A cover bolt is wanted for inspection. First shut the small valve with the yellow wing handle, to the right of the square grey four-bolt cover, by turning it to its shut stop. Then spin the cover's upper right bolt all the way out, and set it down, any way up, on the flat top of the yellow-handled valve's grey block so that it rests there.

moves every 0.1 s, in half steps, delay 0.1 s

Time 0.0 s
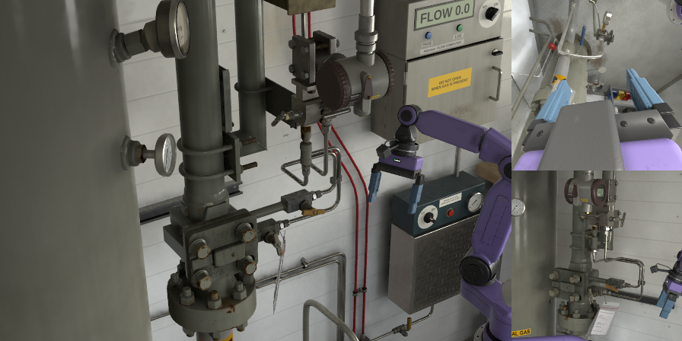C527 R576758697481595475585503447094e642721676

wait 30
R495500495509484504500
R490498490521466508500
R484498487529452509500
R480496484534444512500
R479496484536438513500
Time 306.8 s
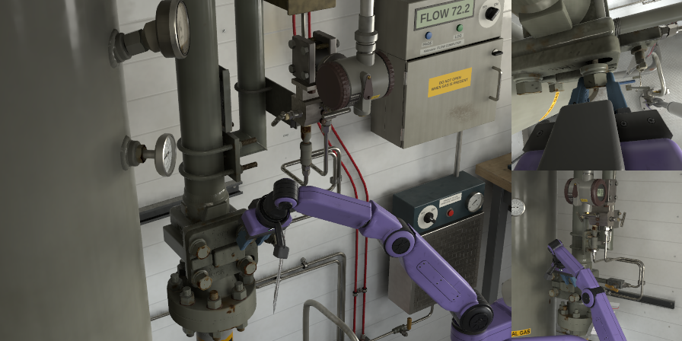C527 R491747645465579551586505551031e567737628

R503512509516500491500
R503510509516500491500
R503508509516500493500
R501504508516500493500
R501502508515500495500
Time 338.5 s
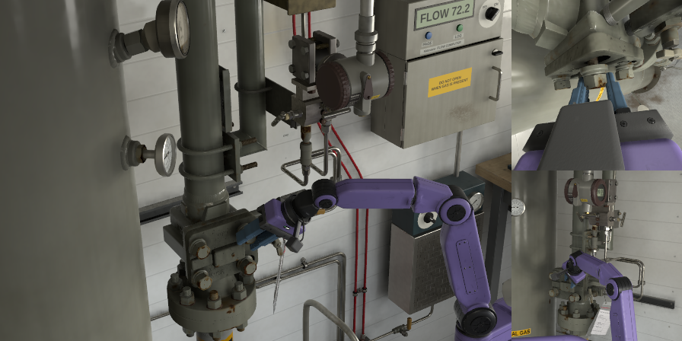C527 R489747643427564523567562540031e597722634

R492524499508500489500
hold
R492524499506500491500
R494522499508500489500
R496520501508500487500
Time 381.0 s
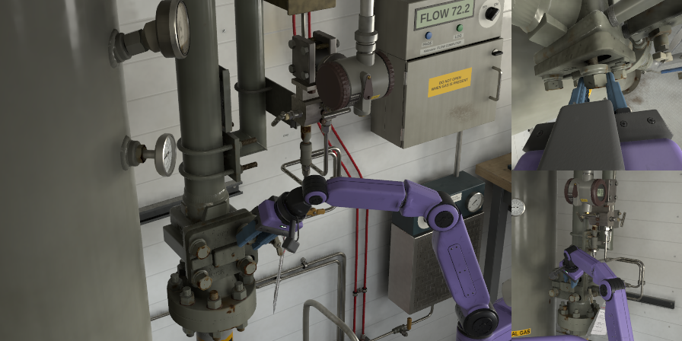C527 R489747643437572529575549544031e590724632

hold
R498512502503500494500
R499514504506500489500
R499516504509500483500
R501518504512500480500
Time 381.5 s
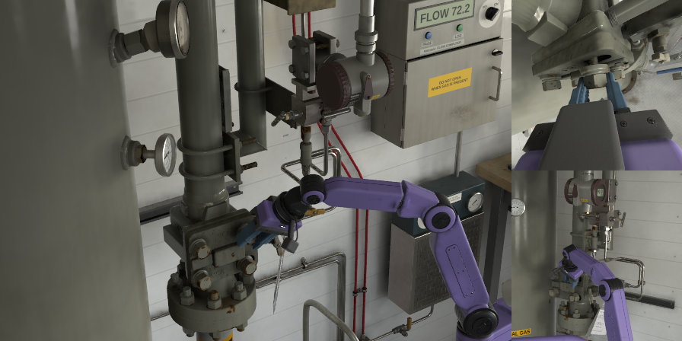C527 R490747643440574531577544546031e587725632

R501518504509500481500
R502520502509500485500
R502520502506500487500
R502522502506500489500
R501522504506500489500
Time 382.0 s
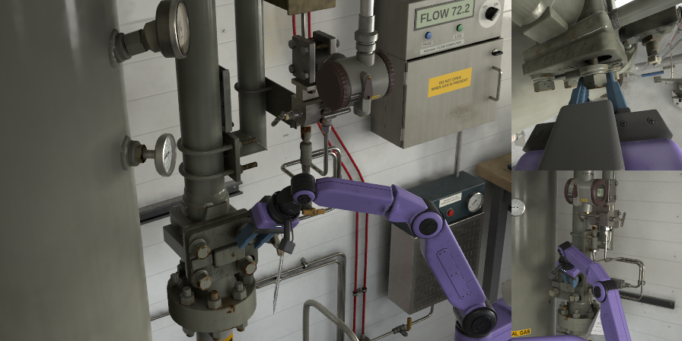C527 R490747643448578536582532548031e582728631

R502524502506500489500
R501524504506500489500
R501524504506500489500
R501526504506500487500
R501526504506500487500
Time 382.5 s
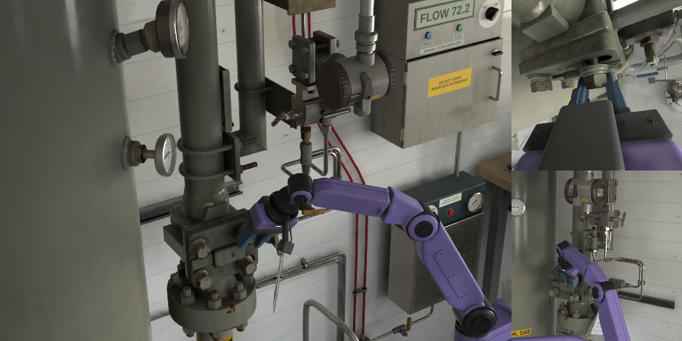C527 R490747644451578538583528549031e580729631

hold
R503526505506500487500
R503526505507500485500
R503526505507500485500
R503526505507500485500
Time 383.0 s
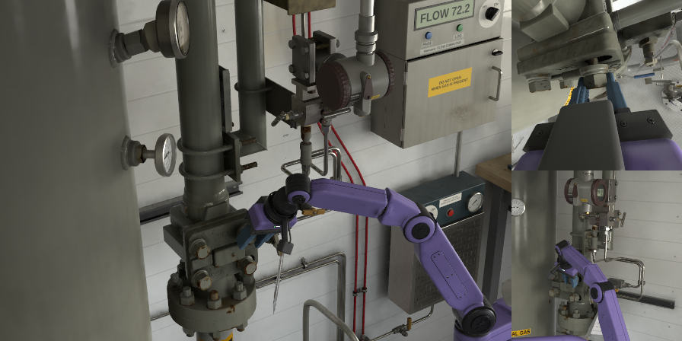C527 R490747644453579539583524550031e578730630

R503526505507500485500
R503526505507500485500
R503526505507500485500
R505526505509500483500
R505526505509500483500
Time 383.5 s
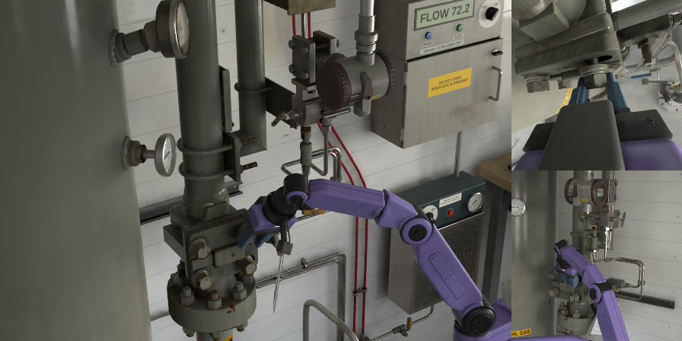C527 R490747644455580541584522550031e576731630

R505526505507500483500
R505526505507500483500
R505526505507500483500
R505526505507500483500
R505526505509500483500
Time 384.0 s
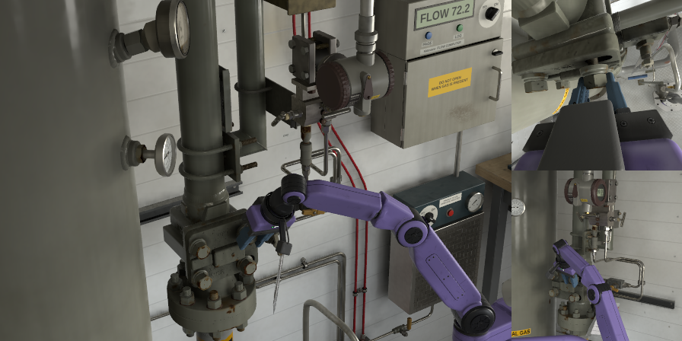C527 R491747644458580542584518550031e574732630

R505526505509500483500
R505526505509502483500
R507526507509502483500
R507526507511502484500
R507526507513502484500
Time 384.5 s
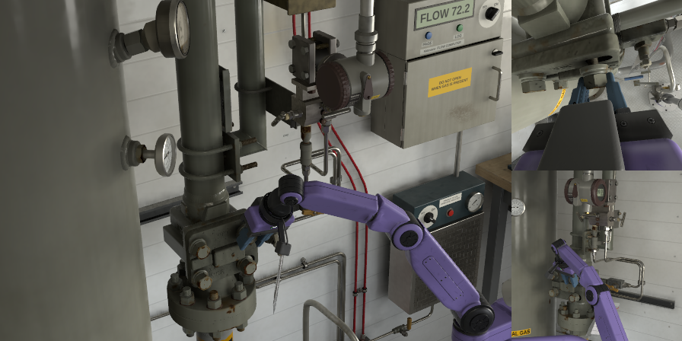C527 R491747644460581544585514551031e572733629

R507526507513502486500
R505524507513502486500
R505524507513502486500
R505522507514502488500
R505520507514502488500
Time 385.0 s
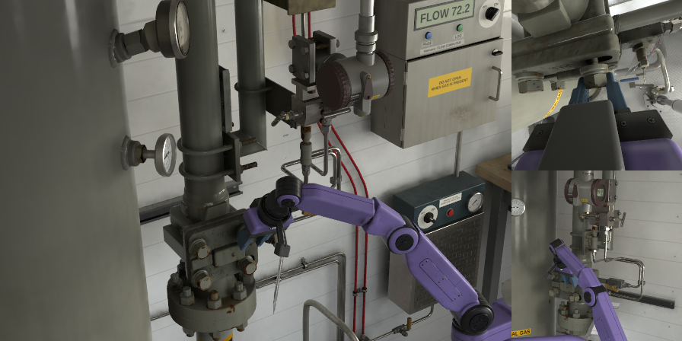C527 R491747644463580547585509551031e569735629

R505520507514502488500
R505518507514502490500
R505516507516502491500
R503514507516502491500
R503512507516500491500
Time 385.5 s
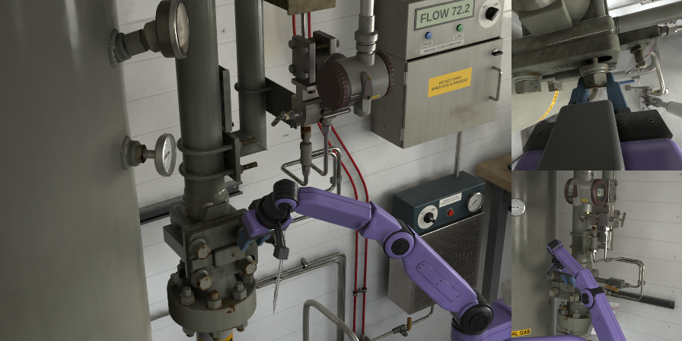C527 R491748644466579551586504551031e567737628

R503508509516500493500
R501506506515500495500
R501506506515500497500
hold
hold
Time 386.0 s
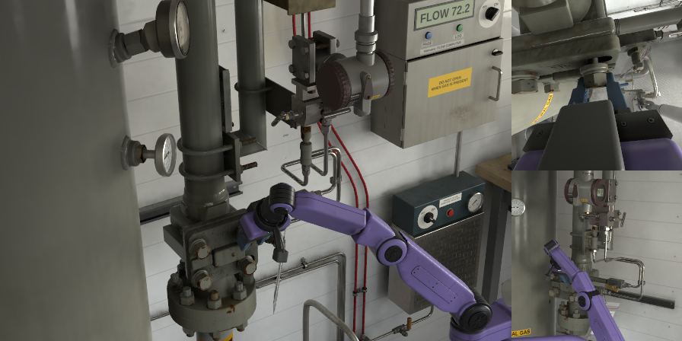C527 R491747644469577556586497551032e564741626

R499504504504500501500
R500500500500500502511
hold
R500500500499502504500
hold
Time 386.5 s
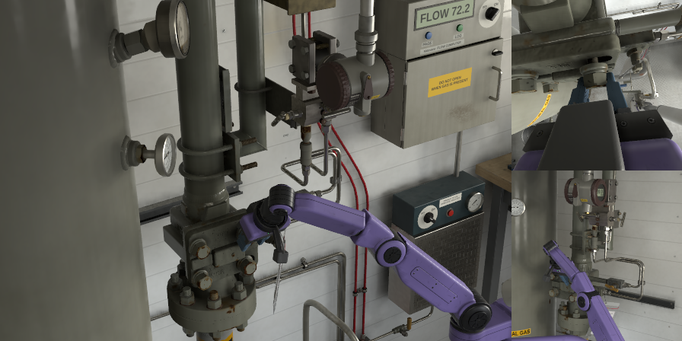C527 R491747644470577556586496551032e563741626

hold
hold
R498498500497500504500
R496498497479498514500
R494496497463498526500
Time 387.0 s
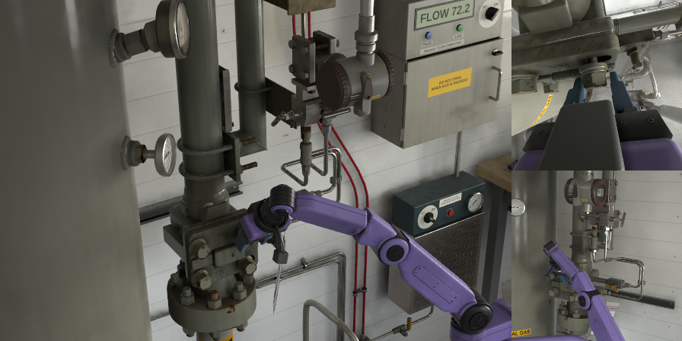C527 R491748644468578554586501551043e568737628

R494494497461498536500
R495496495466498541500
R495498495470498543500
R495498495470498543500
R497496495470498541500
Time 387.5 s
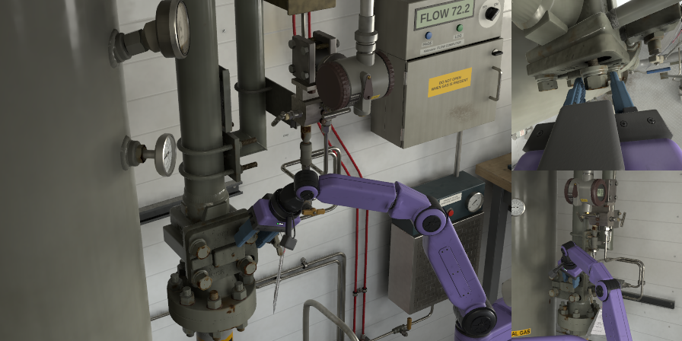C527 R490747643438574527576547545043e591724633

R497496495472498540500
R494498497477498535500
R496498499483498527500
R498498500491498517500e519498495
hold
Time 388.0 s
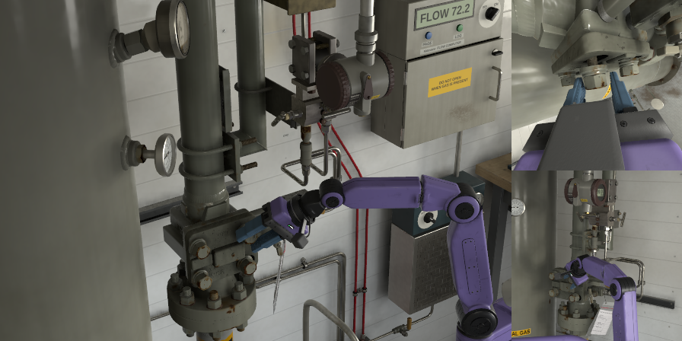C527 R489746642418556512556576533043e603720635

hold
hold
R498500502500500500487
hold
R494504499
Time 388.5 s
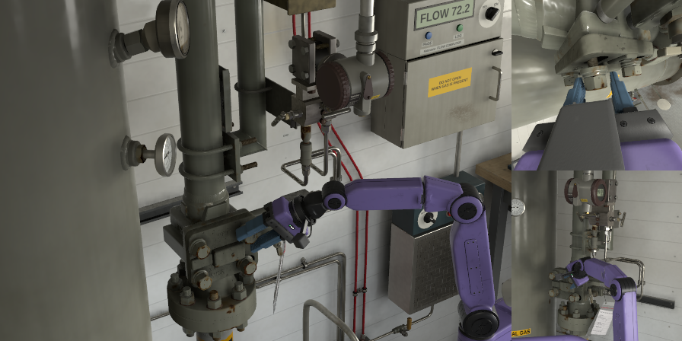C527 R489746643416554511554578532043e603721634

R491510494
R491512496
R491514496500500498490
R491514496500500498490
R491516496500498498490
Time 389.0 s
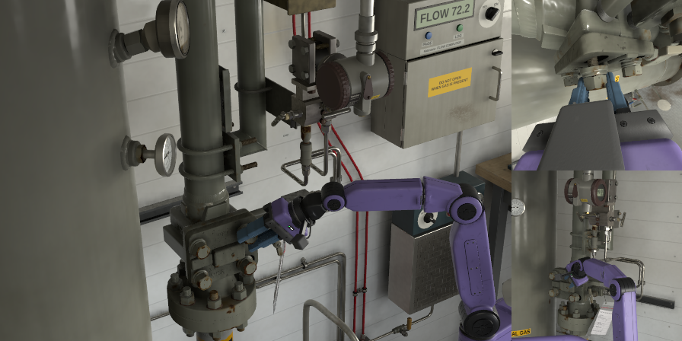C527 R488746642416554512554578532031e603721634

R491516496501498496500
R491516496503498494500
R490518498504498491500
R492518499504498489500
R492518499504500489500
R492520499504500491500
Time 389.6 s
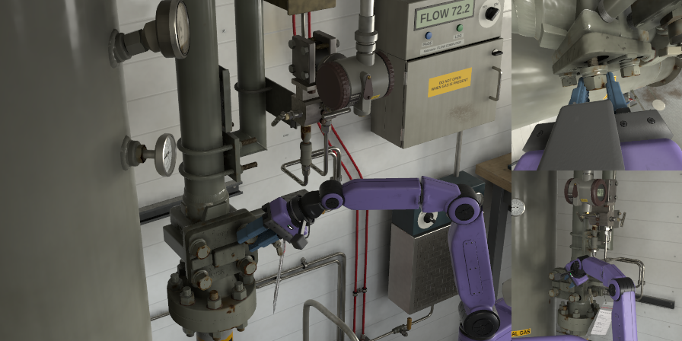C527 R488746642419557514558574534031e601721633

R492520499504500491500
R492520499504500491500
R492522497504500491500
R492522497504498491500
hold
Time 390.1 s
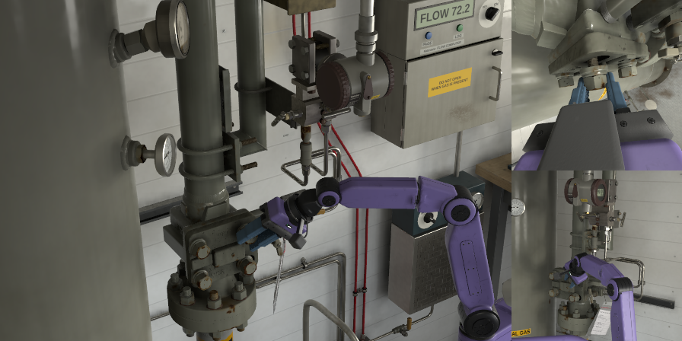C527 R489746643422561515562570537031e600721633

R491522496503500492500
hold
R491522496
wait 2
R491524496501498494500
R491524496503498492500
hold
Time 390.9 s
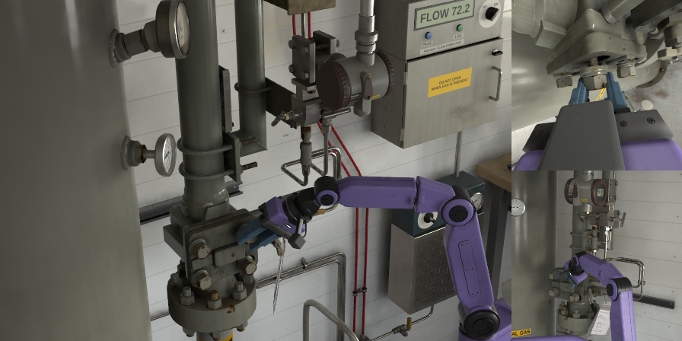C527 R489746643424563516564567538031e598722633

R491526496504498491500
hold
R491526496504500491500
R491528496504500491500
R491528496504500489500
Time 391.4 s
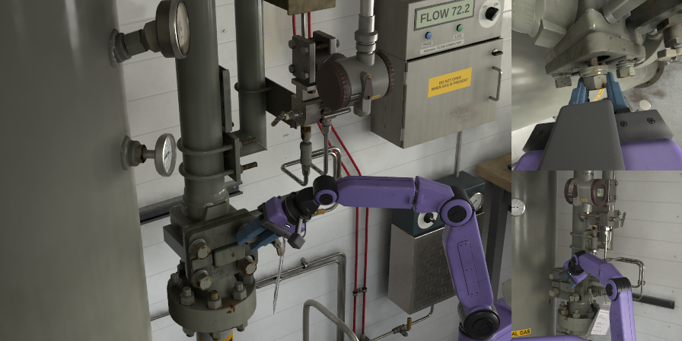C527 R489747643425564517565566538031e598722633

hold
R492528497504498489500
R492528497504498489500
R492528497504500487500
R492528497506500487500
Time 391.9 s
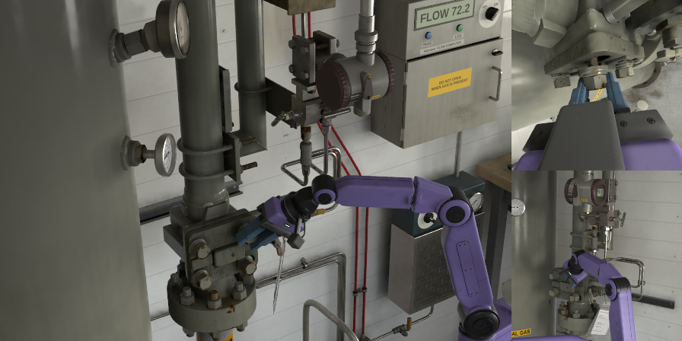C527 R489747643426565518566564539031e597722633

hold
R492528497504498487500
R492528497504498487500
R492528497506500487500
R492530497507500485500
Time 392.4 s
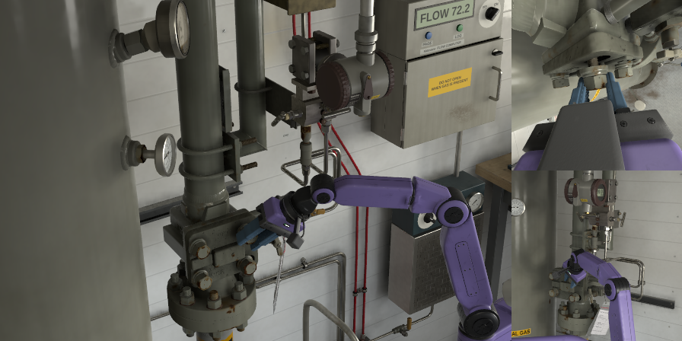C527 R489747643428567519568562540031e596722633

hold
R494530499505500485500
R494530499507500485500
R494530499507500485500
R494530499505498485500
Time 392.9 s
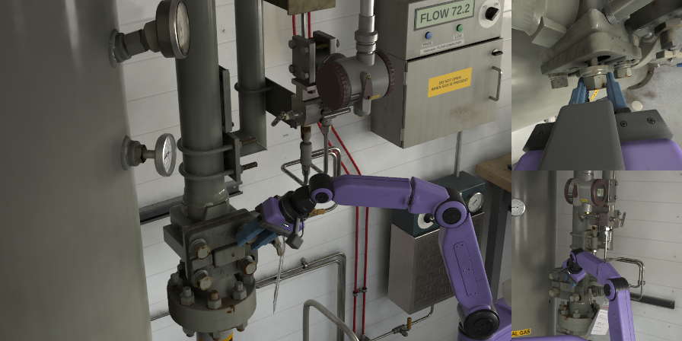C527 R489747643430568520569559541031e595723633

R494530499505500485500
R494530499507500483500
hold
R494530499507500483500
hold
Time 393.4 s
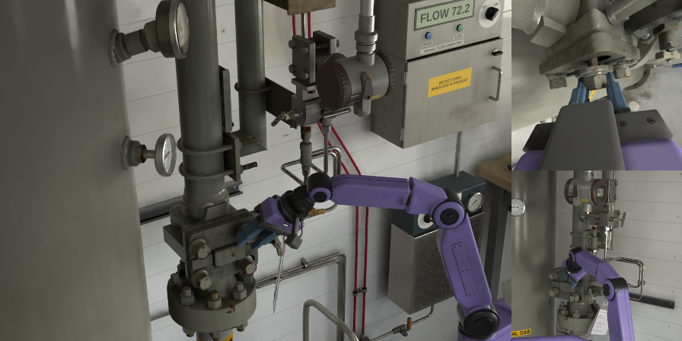C527 R489747643432570521571557542031e593723633

R494530499505500485500
R496530499507500483500
hold
R496530499505500485500
R496530499505500485500
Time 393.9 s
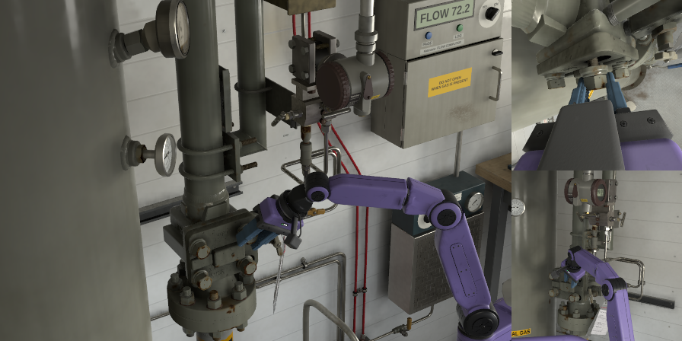C527 R489747643434571523572554543031e592723633

R496530499507500483500
hold
R496530499505500485500
R496530499505500485500
R496530499505500485500
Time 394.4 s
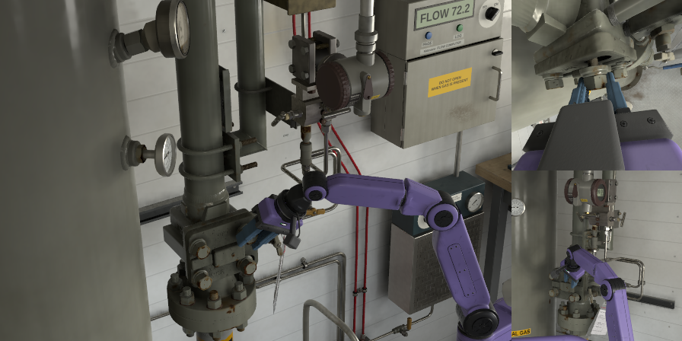C527 R489747643436573524574550544031e590724633

R496532499505500485500
hold
R496532499504500487500
R496530499504500487500
R498530500505500485500
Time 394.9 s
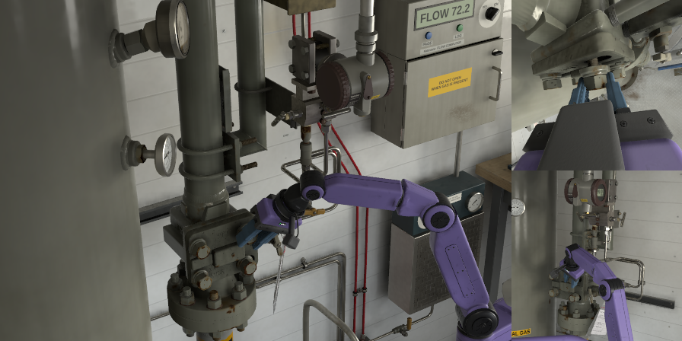C527 R489747643439575526576547545031e589725633

R498530502505500485500
R498528502505500485500
R500526502505500485500
hold
R498526502502500490500
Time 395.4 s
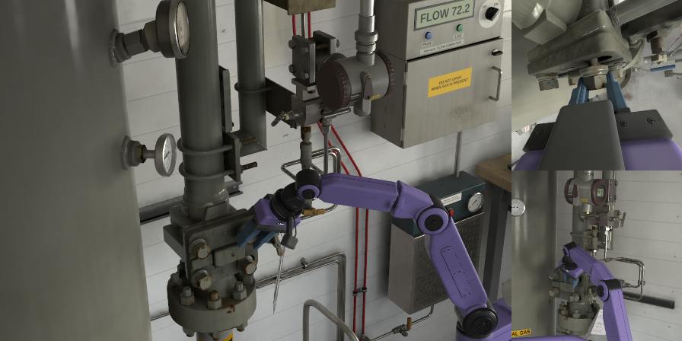C527 R490747643443577528579540547031e585726632

hold
hold
R498522502501500492500
R500520502502500490500
R500518502504500489500
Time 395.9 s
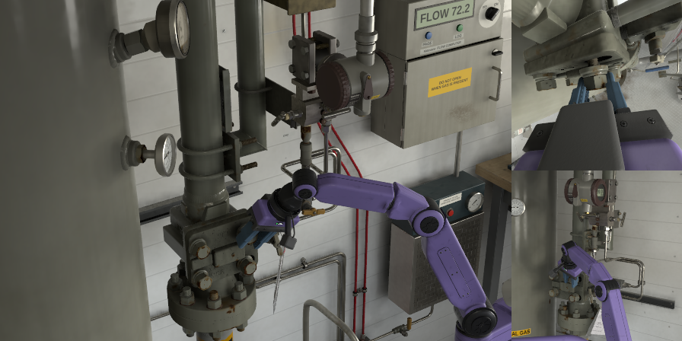C527 R490747643447579530580536548031e583727632

R500516502504500489500
R500514502
hold
hold
R498508502
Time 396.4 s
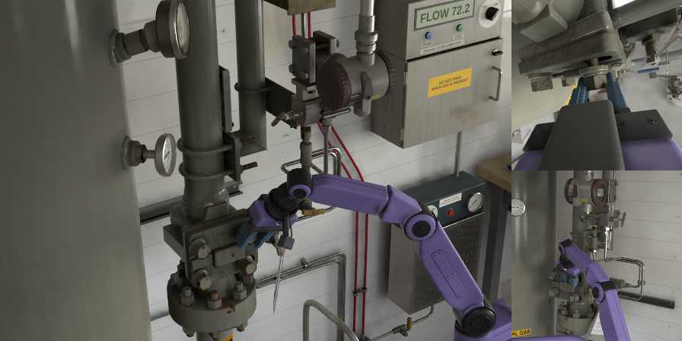C527 R490747643451581533582529549031e579729632

R498504500496500499512
R498502500
hold
hold
R500500500502502502500
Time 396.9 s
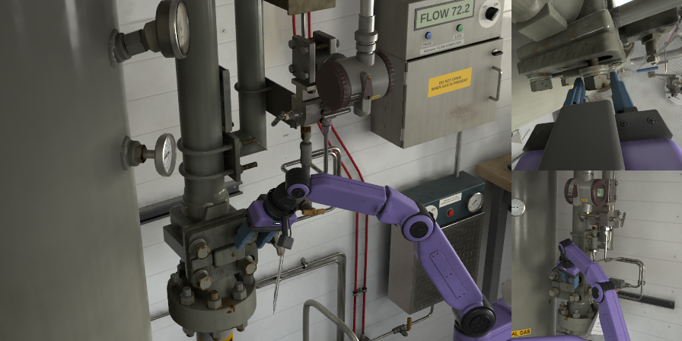C527 R490748643452582532582529549043e578729632

R500498500515504509500
R502496500526508515500
R502496498529510518500
R502496498531510518500
R502494498533510518500e522492482
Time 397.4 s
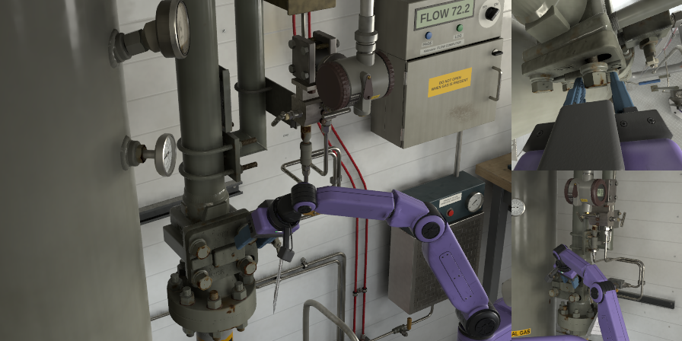C527 R490747643447568550582529549043e585727626

R502494500531510518500e514494490
R502494502531510518500e508498489
R502496502532510516500e500500490
R500494502532510516500
R499492506531512518500
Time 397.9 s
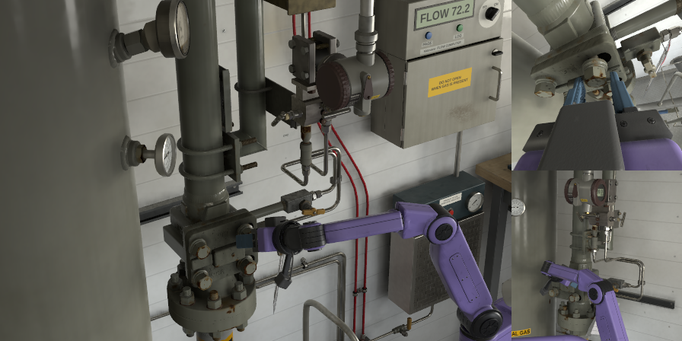C527 R491746643443543570582527550043e587726623

R499494504531510518500e486508489
R499494508533510518500e481508494
R499492508533510518500
R499492506530510516500
R499496504517506509500
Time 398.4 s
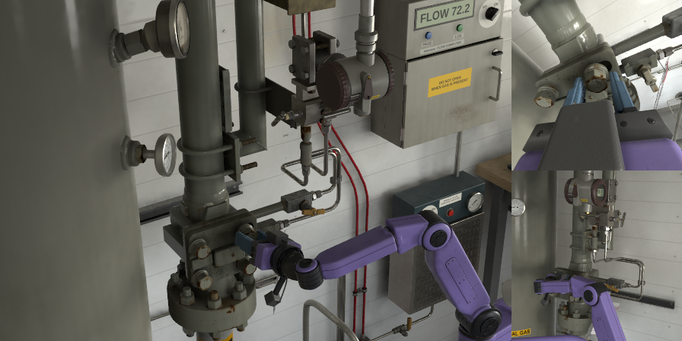C527 R490744645447509584583526550043e583729620

R500498502506502503500
R500500500
R500502500500500500460
R500500500500500500460
R500500502500500500460
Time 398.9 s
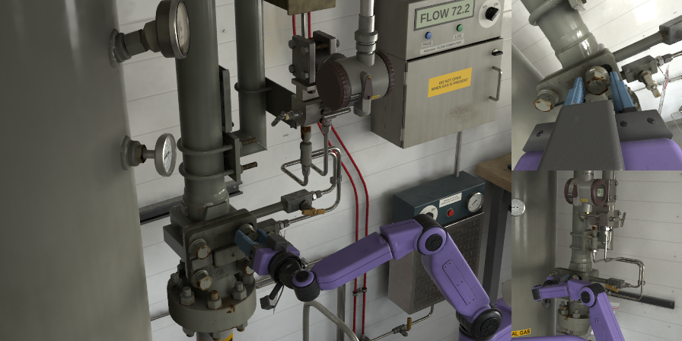C527 R490743646449499586583525550043e581730620

hold
R500500502498500500469
hold
hold
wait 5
R500500502509500483500
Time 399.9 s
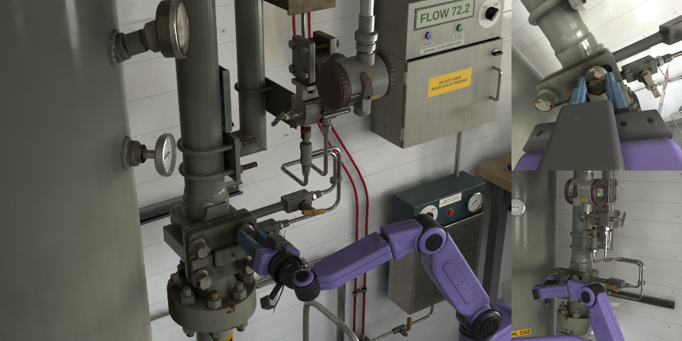C527 R490743646449500586583525550030e581730620

R500500500518500469500
R500500498518500471500
R503500496512500480500
R506500489506500489500
R509500481
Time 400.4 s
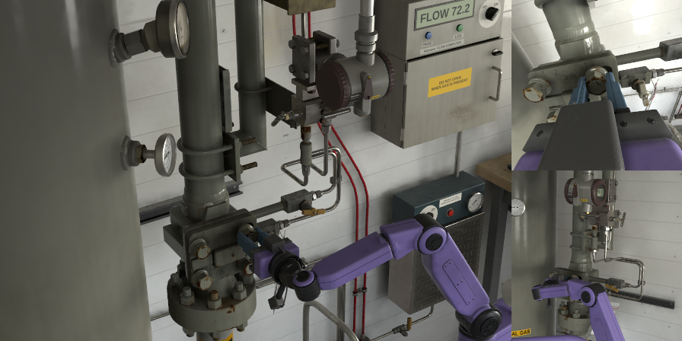C527 R491744645449500586586501551030e582730619

R514498476
R518498471
R518498469e505498493
R518500471
R511500486
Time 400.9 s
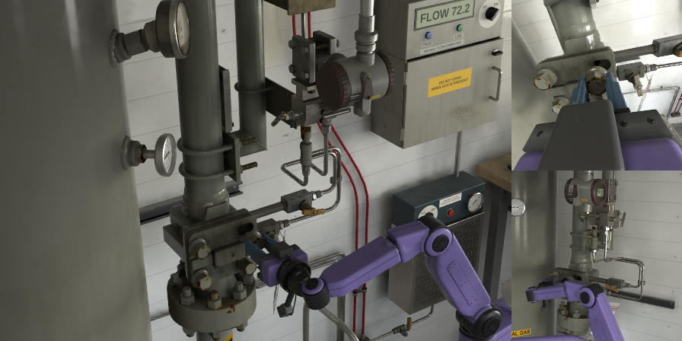C527 R495744637449500586586500551030e584729617

R503498494
hold
hold
R519490508502498500500
R542482516502494500500
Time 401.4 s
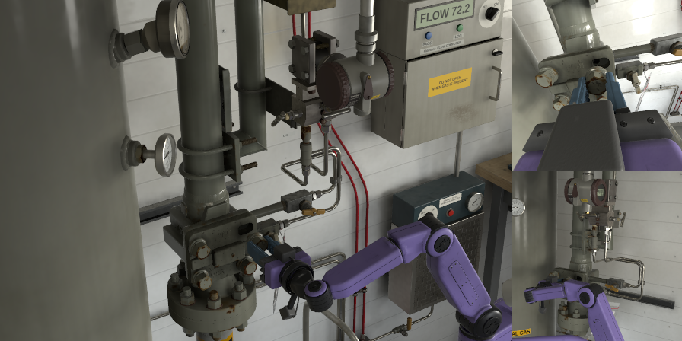C527 R498743637448500586586500552030e586728617

R559478525500490500500
R569474533500490500500
R574474540500490500500
R573478546500490500500
R568482551500490500500
